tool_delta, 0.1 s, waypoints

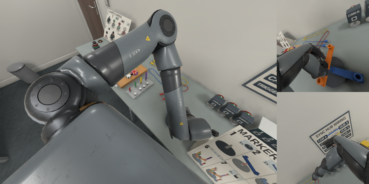R 489 135 115, -17 45 88, 98 12 13, 96, tips 17 -13 122, 29 106 123, 6 107 125, -18 107 121. L 249 551 170, 1 100 0, -15 0 -99, 36, tips 17 -21 124, 26 -73 125, 6 -73 124, -13 -40 66. Base. Head 37 57. Camera 635, 0 84 54, 100 0 0

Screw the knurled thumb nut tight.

R501499500 L500500500500500500501t499500500i500498500m500500500r500500499 B500500500 E497499
